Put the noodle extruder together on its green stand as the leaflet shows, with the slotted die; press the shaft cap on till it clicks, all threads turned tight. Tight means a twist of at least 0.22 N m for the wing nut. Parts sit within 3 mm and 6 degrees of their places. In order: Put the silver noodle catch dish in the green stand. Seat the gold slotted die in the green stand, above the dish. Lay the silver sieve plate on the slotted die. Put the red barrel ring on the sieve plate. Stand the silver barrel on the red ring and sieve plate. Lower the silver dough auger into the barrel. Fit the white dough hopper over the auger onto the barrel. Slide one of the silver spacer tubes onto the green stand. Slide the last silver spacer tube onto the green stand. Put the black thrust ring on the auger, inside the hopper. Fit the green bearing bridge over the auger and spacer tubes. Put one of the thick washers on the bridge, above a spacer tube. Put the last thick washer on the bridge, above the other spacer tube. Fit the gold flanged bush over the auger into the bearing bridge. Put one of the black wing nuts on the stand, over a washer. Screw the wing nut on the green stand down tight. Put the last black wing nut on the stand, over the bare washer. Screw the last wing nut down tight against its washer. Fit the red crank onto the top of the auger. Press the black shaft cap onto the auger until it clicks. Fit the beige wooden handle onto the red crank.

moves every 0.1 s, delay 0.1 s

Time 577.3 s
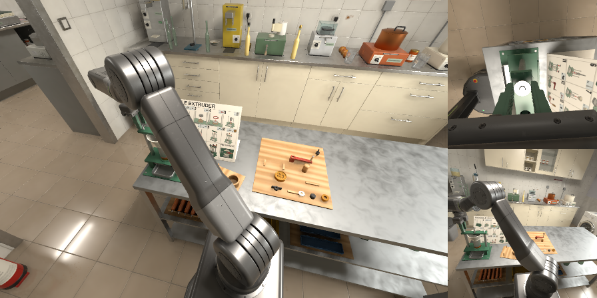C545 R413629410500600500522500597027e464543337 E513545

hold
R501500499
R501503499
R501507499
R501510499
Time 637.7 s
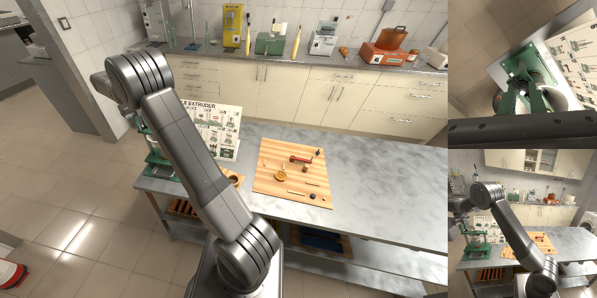C545 R413632409500600500568500574019e463543337 E513545

R501498498500512500500
R501498498500525500500
R501498498500530500500
R501498498500530500500
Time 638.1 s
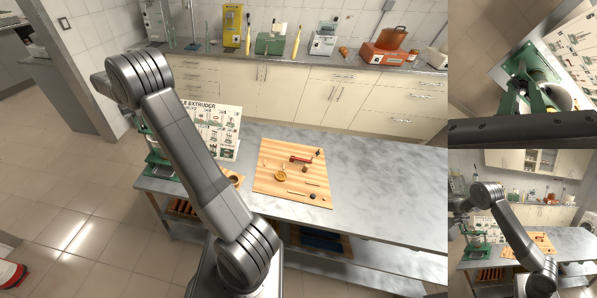C545 R413632410500600500583500556019e463543337 E513545

R501498498500530500500
R501498498500530500500
R501499498500530500500
R501499498500530500500
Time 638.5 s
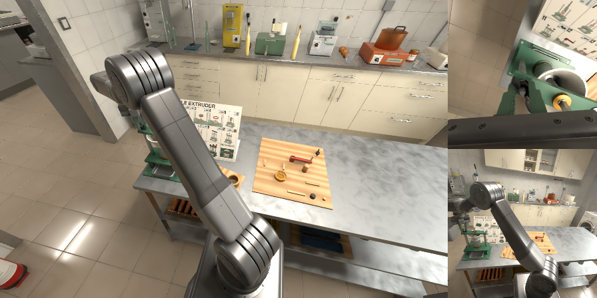C545 R413632410500600500599500514019e463543337 E513545

R501499498500530500500
R501499498500530500500
R501499498500531500500
R501499498500530500500
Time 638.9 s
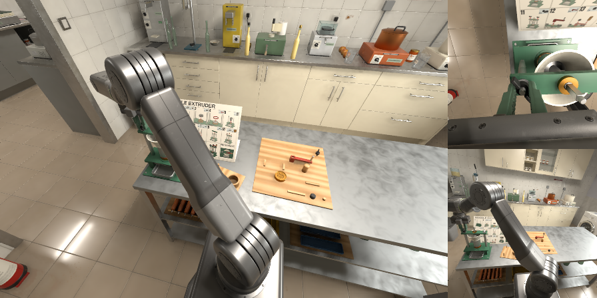C545 R413632410500600500596500471019e463543337 E513545

R501499498500524500500
R501499498500517500500
R501499498500513500500
R501499499500500500500
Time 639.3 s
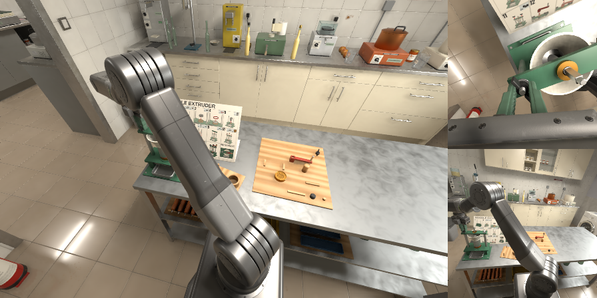C545 R413632410500600500584500445019e463543337 E513545

hold
hold
hold
hold
R501499499500500500521
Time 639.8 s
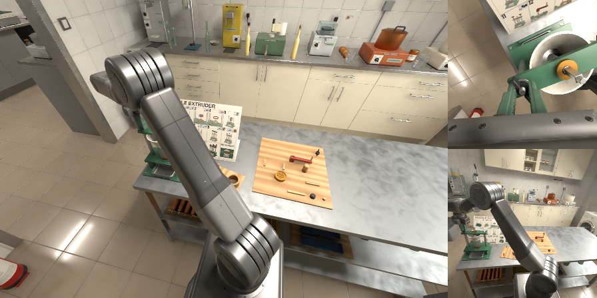C545 R413632410500600500584500447019e463543337 E513545

hold
hold
hold
hold
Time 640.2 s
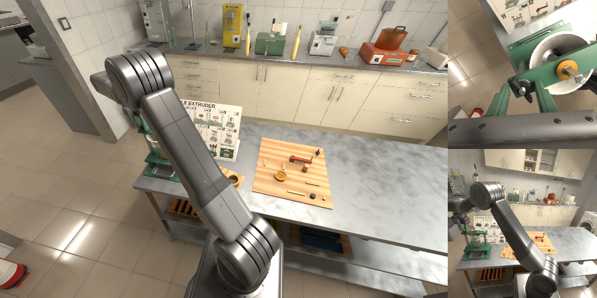C545 R413632410500600500584500446040e463543337 E513545

hold
R501488498
R502476498
R507465499
R514461500500499500492
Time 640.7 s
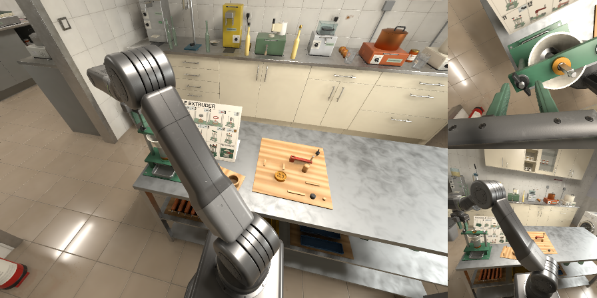C545 R414623410500600500584500446040e465541335 E513545

R527468501
R540480502
R553491503
R561498504
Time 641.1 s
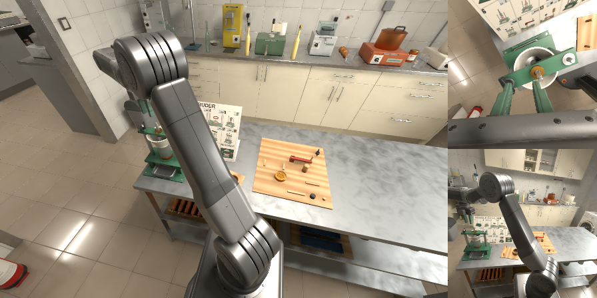C545 R431614411500600500585500447032e476533333 E513545

R565501504500499500500
R565501504
R566501503
R566501503
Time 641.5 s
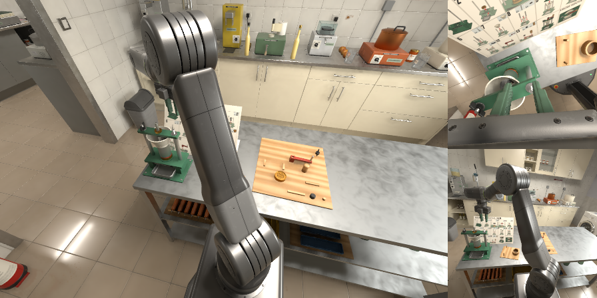C545 R459615413499600500585501448032e489526330 E513545

R565502503500499499500
R565503504
R565504504
R566506504
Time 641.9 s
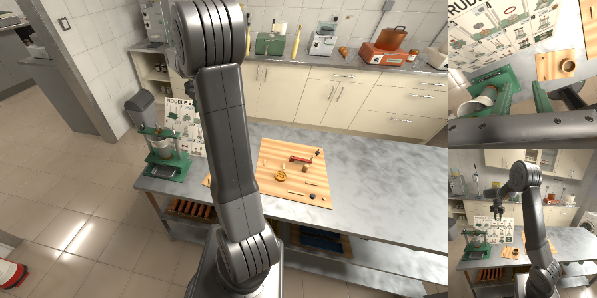C545 R487616415500600500586500449032e500524330 E513545

R565508504
R565510503500499500500
R564511503
R564513503
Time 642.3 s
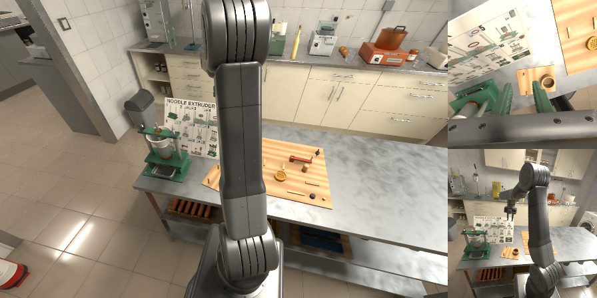C545 R515621417499600500586501450032e510524333 E513545

R563515503
R563517504501499499500
R562519504
R561520503
